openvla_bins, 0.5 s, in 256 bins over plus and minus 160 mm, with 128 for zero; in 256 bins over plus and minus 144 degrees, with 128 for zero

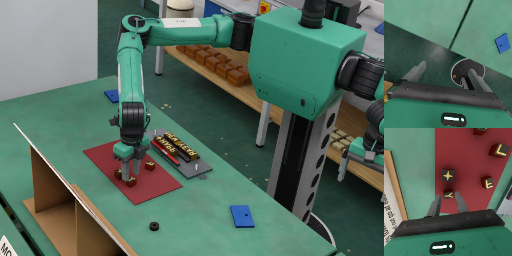R -189 140 1674, -9 85 52, 61 -37 70, 36. L 444 151 1412, -9 85 52, -78 -39 49, 110. Base. Camera 1055, 9 -85 -52

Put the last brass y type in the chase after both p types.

127 132 130 128 128 128 84 128 128 128 128 128 128 255 128 128 128
